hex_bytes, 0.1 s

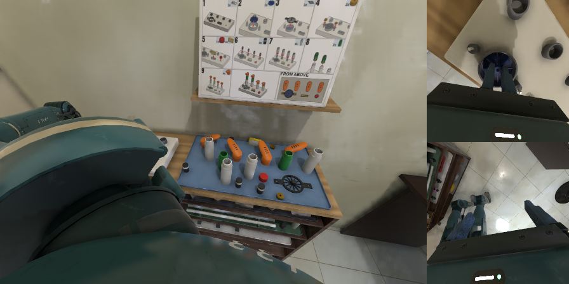R 427 279 -194, 0 100 0, 65 0 -76, 110. L -536 460 494, -7 98 20, 94 0 34, 15. Base. Head 49 41. Camera 536, 0 66 75, 100 0 0

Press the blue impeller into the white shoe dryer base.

8008008008008008000007FE800814800800800EAF800800800800800
